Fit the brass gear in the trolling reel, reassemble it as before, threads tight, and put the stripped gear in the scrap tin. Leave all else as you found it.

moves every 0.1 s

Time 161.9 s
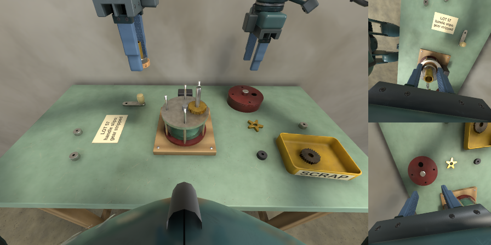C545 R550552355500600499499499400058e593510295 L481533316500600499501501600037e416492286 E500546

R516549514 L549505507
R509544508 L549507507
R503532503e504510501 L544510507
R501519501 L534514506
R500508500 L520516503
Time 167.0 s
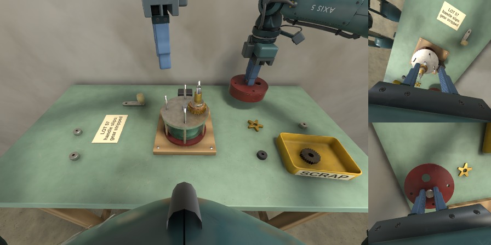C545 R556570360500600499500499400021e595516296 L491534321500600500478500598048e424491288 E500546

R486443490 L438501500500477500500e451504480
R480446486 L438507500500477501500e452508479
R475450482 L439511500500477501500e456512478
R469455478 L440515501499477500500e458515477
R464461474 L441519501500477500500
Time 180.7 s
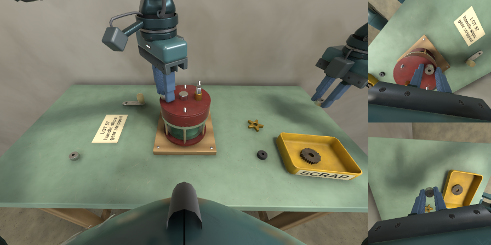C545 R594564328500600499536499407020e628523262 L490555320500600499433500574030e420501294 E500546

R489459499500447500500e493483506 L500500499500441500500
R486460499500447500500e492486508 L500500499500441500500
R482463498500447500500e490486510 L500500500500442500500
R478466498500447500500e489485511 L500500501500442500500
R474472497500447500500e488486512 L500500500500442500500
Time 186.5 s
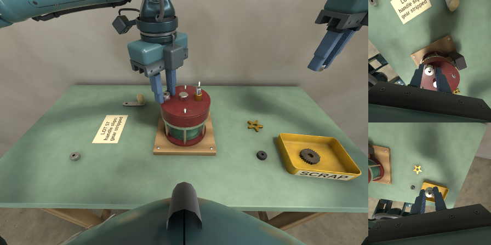C545 R575540326500600499592500539020e619512272 L491556320500600500556500583030e419510298 E500546

L500500500500442500500
L500500500500441500500e501486493
L500500500500441500500
L500499500500442500500
L500500500500442500500
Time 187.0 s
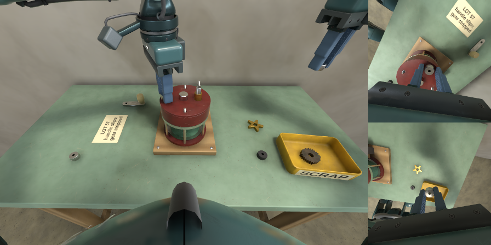C545 R575540326500600499592500539020e619511272 L490556320500600500451500587030e420503295 E500546

L500500500500441500500e502485492
L500500500500441500500
L500500500500442500500
L500500500500442500500
L500499500500442500500e506482489
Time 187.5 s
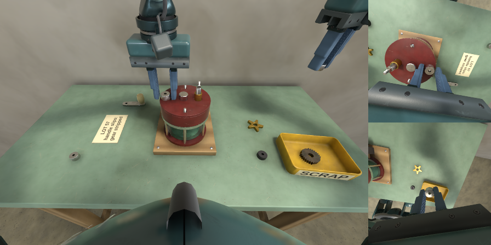C545 R575540326500600499592500539020e619511272 L490556320500600499400500505030e421496291 E500546

L500499500500442500500
L500500500500442500500
L500501500500442500500
L500500500500441500500
L501499499500441500500
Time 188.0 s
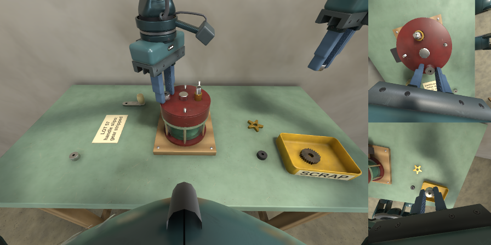C545 R575540326500600499592500539020e619512272 L490556320500600500451500413030e425487285 E500546

L500500500500446500500e513483487
L500500500500467500500
L500500500500489500500
hold
L500500500500500500500
hold
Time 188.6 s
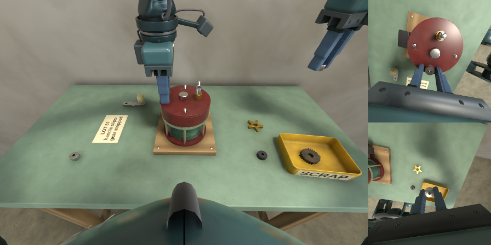C545 R575540326500600499592500539020e619512272 L490556320500600500502500400030e429482281 E500546

L500500500500504500470
L500500500500525500500
L500500500500547500500
L500500500500557500500
L500500500500558500500
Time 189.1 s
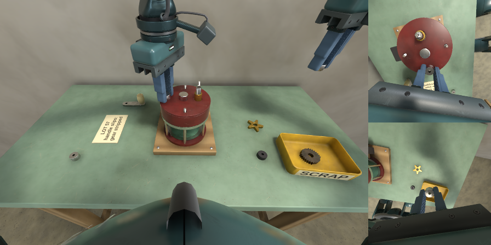C545 R575540326500600499592500539020e619512272 L491556320500600500455500411021e425488285 E500546

L500500500500558500500
L500500500500558500500
L500500500500558500500e495513509
L500500500500559500500
L500500500500559500500
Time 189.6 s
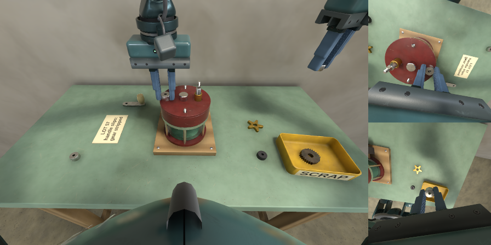C545 R575540326500600499592500539020e619512272 L490556320500600500400500500020e421496291 E500546

L500500500500559500500
L500500500500558500500e498513507
L501500500500558500500
L501500500500559500500
L501500500500558500500
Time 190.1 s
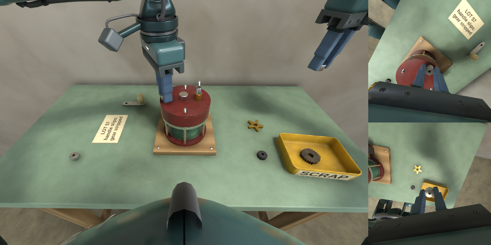C545 R575540326500600499592500539020e619512272 L490556320500600500466500594020e420504296 E500546

L501500500500558500500e499511505
L501500500500559500500
L501500500500559500500
L501500500500559500500
L501500500500558500500e500509504
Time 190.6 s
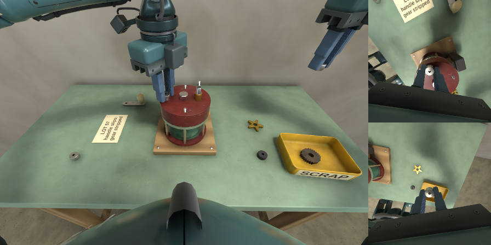C545 R575540326500600499592500539020e619511272 L490556320500600500570500572020e419511299 E500546

L500500500500558500500
L500500500500559500500
L500500500500559500500
L500499500500558500500e501508503
L500499500500558500500
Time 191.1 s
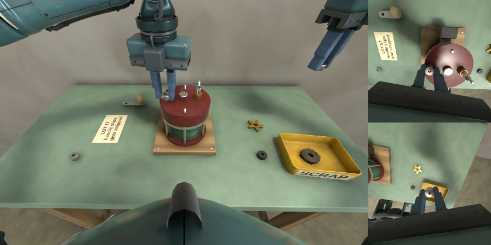C545 R575540326500600499592500539020e619511272 L491556320500600500595500470020e420517301 E500546

L500499500500559500500
L500499500500554500500
L500499500500534500500
hold
hold
